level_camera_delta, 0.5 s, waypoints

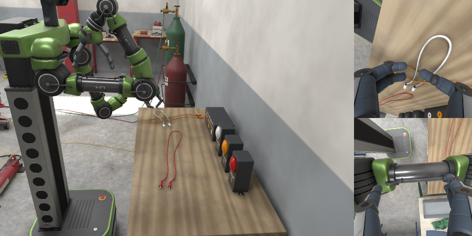R -327 305 1074, 0 100 0, 100 0 9, 126, tips 0 -75 146, 12 74 147, -12 74 147. L -120 757 1661, 7 95 -30, 81 12 57, 22, tips 0 20 129, 12 -19 130, -12 -19 130. Base. Camera 1614, 2 44 90, 100 -5 0

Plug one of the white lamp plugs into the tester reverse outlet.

R499500499 L499499499500500500501t500500500i500499500m500499500 B531472385
